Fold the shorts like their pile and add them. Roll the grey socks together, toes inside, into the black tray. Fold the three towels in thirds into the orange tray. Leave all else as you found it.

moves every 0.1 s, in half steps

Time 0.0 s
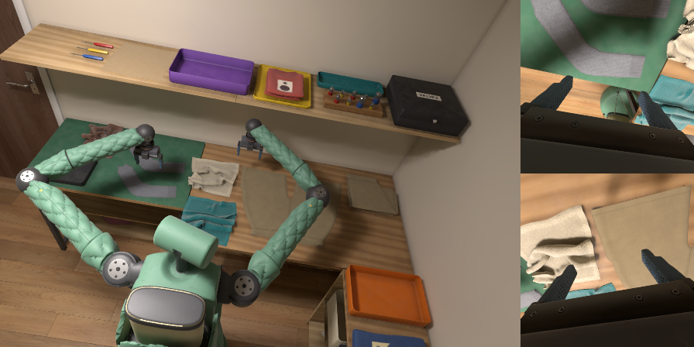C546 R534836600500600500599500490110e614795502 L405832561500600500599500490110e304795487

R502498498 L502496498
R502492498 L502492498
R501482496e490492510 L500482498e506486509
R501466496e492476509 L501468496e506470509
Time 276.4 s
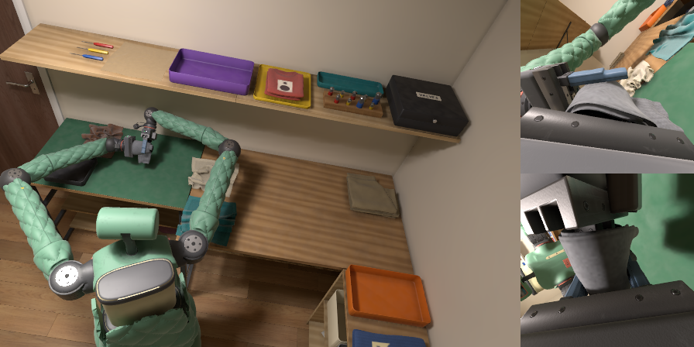C546 R390845593492565424507576564052e507805575 L395839598599491490503589455009e274814500

L486500499
L482500501
L479500502
L479500502
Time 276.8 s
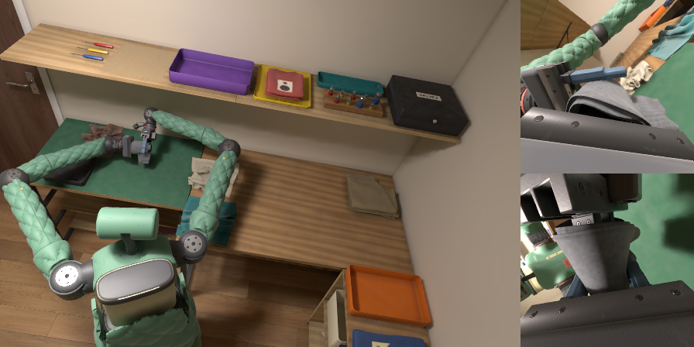C546 R390845593492565424507576564051e506805575 L393840599599491489503589455009e273815499

L480500500
L482500501
R501496496500500500497 L482500501
R501496496500500500496 L484500501
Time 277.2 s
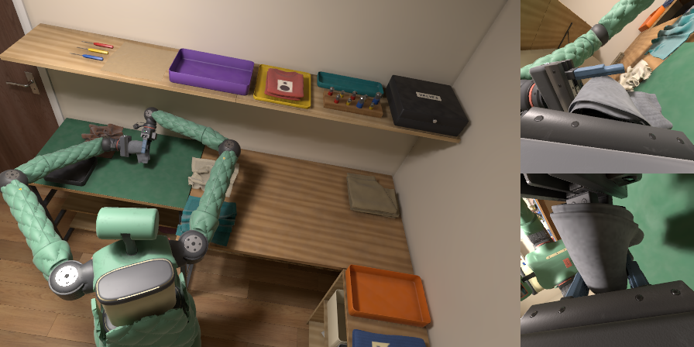C546 R390845593492564424507576564050e507805575 L389840599599491489503589455010e272815498

R501496496500500500508 L488500500
L492498499502498500500
R499496496500500500497 L494500499
L496498499
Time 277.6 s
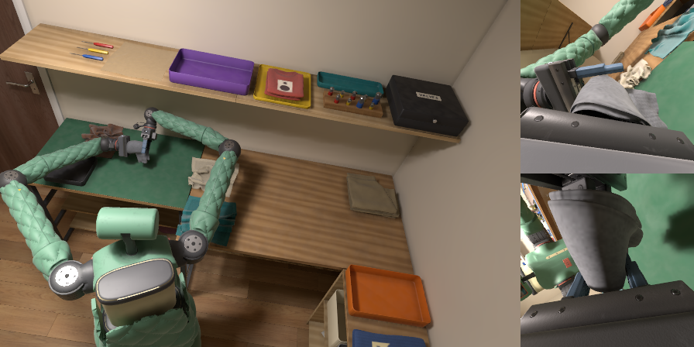C546 R390845593492564424507576564049e507805575 L388840599599491490503589455010e271815498

hold
R501494496500500500497
hold
hold
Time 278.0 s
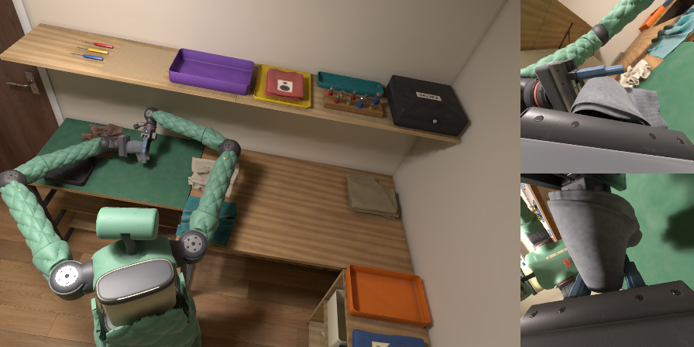C546 R390845593492565424507576564044e507805575 L388840599599491490503589455009e271815498

hold
L496500499
hold
hold
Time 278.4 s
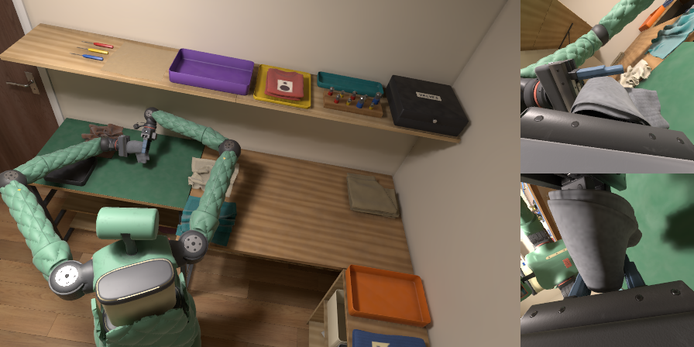C546 R390845593492565424507576564044e507805575 L388840599599491490503589455009e271815498

hold
hold
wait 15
R499496496500500500496
hold
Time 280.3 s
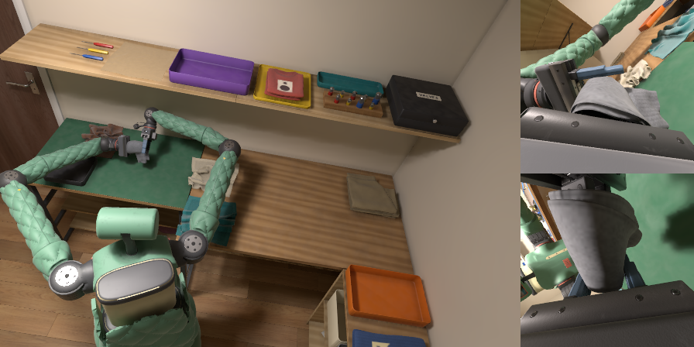C546 R390845593492565424507576564044e507805575 L388840599599491490504589455009e271816498

hold
R499494496500498500496
hold
hold
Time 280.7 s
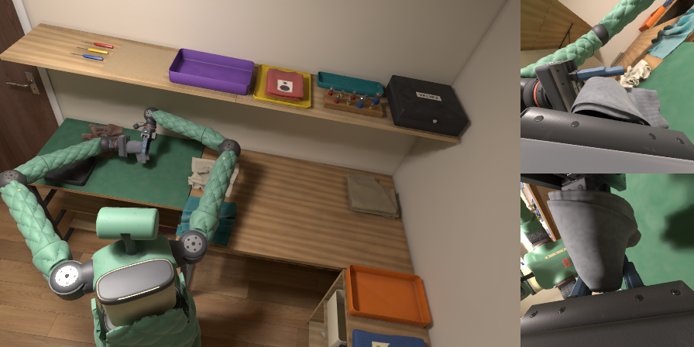C546 R390845594492565424506576565040e506805575 L387840599599491490504589455009e271816498

hold
R501494496498500500496
hold
hold
hold
R499494494
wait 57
R499494496500500500510 L498500500502500500510
R499494496500500500508e485502503
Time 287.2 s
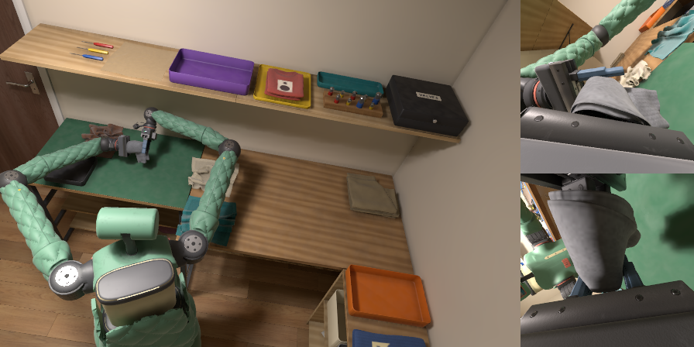C546 R390845593492565425506576565040e507805575 L388840599599491489504589455009e271816498

hold
R499494494498500500500
R499494496498500500497
hold
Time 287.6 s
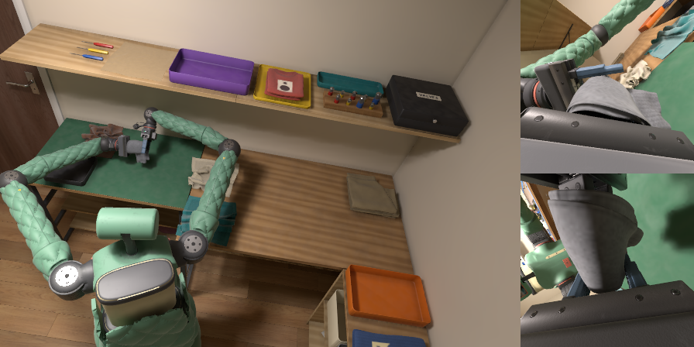C546 R390845593492565424507576564047e506804575 L387840599599491489504589455017e271816498

hold
hold
hold
hold
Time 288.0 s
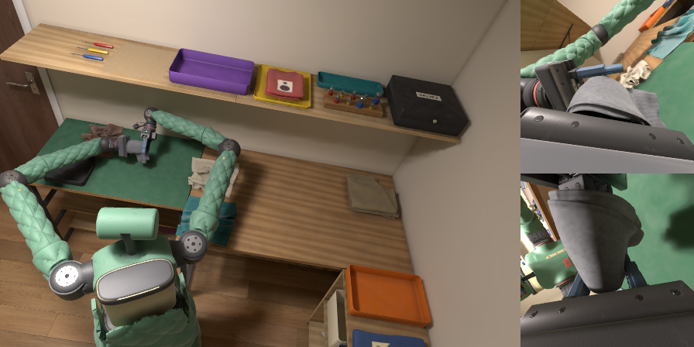C546 R390845593492565424507576564047e506804575 L387840599599491489504589455017e271816498

hold
hold
hold
hold
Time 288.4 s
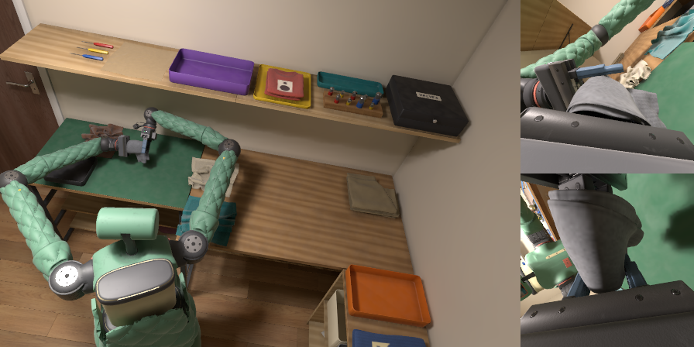C546 R390845593492565424507576564047e506804575 L387840599599491489504589455017e271816498

hold
hold
hold
R499496496500500500497 L498498500502498502494
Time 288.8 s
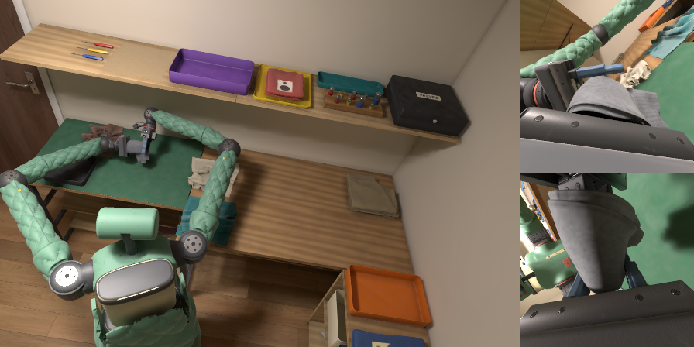C546 R390845593492565424507576564047e506804575 L387840599599491489504589455017e271816498

hold
L498498498500500500494
hold
L500498500500498500507
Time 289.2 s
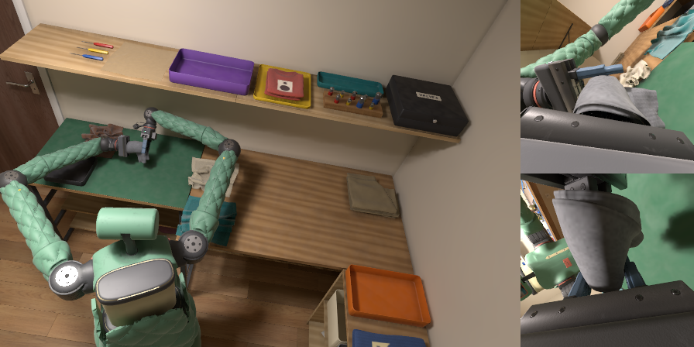C546 R390845593492565424507576564044e506804575 L387840599599491489503589455005e271816498

hold
L498498498500500502500
L498498498494500501500
R501494496 L498498500486500501500
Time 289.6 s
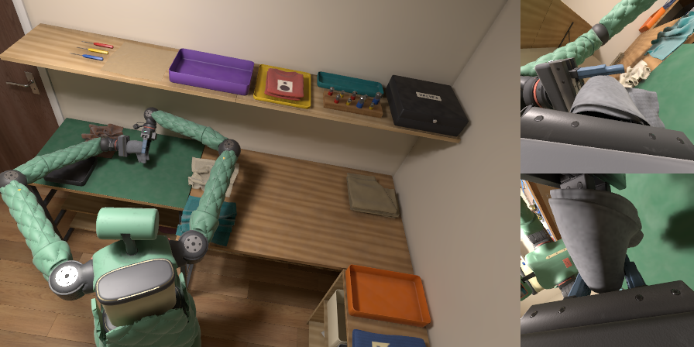C546 R390845593492565424507576564045e506804575 L387840599599491490503588453011e271815498

L494498499475502503500
L494498499469502504500
L494498499467502504500
L494498497473502503500
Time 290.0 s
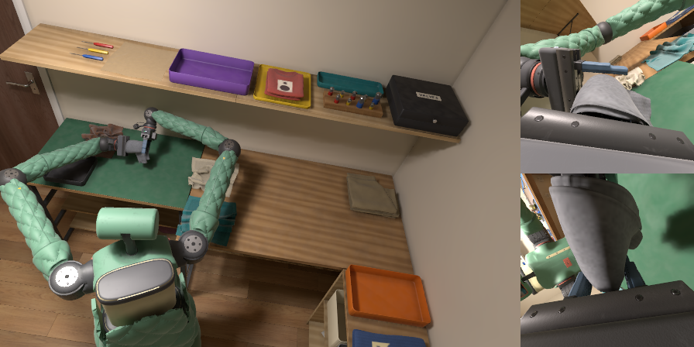C546 R390845593492564424507576564044e507804575 L386840600599491490500574433012e272812498

R498496498 L496498497486502501500
L498498498
hold
hold
L499496496
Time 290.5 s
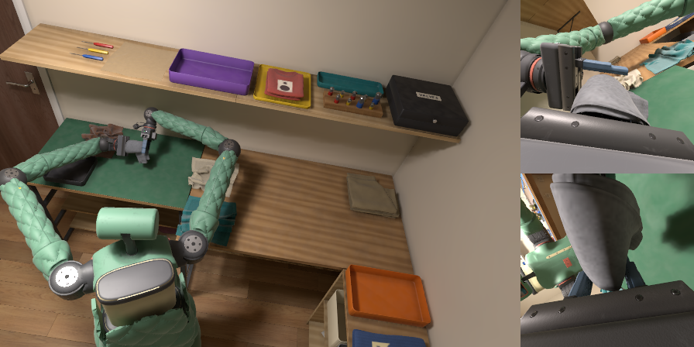C546 R390845593492564424507576564044e506804575 L386840600599491490499572430012e272812498

hold
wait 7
R499496496500500500540 L500496498500500500515
R499496496500500500540
R500496498500500500540
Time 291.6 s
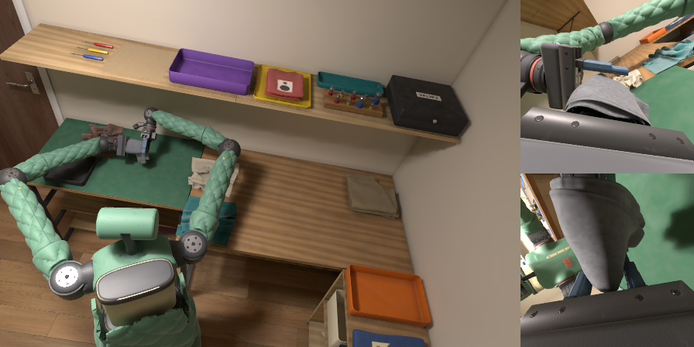C546 R390845593492564424507577564045e506804575 L386840599599491490499572430024e272812498

R500498498500500500540 L498498498
R498498498500500500521
hold
R500494498
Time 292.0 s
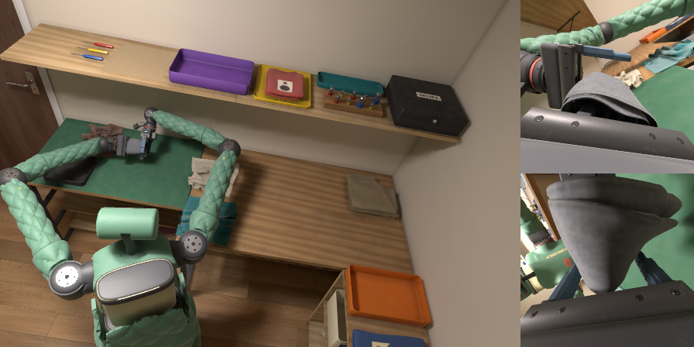C546 R390845593492564424507577564088e506805575 L386840600599491490499572430026e272812498

R502492502
R500486510
R501478518
R500474524
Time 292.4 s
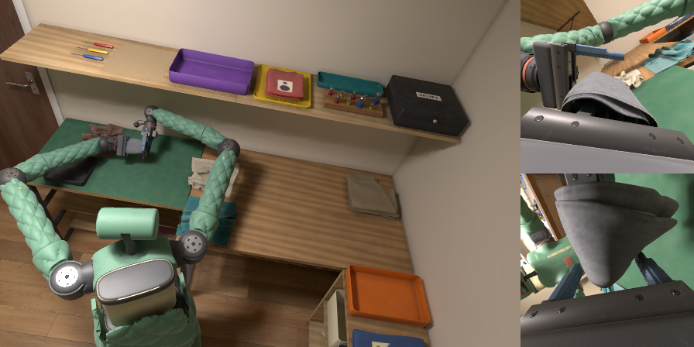C546 R390842596492564424507577564088e505804575 L386840600599491490499572430026e272812498

R499472528
R497474528e464500507
R489478524e460498507
R482482519e451498509
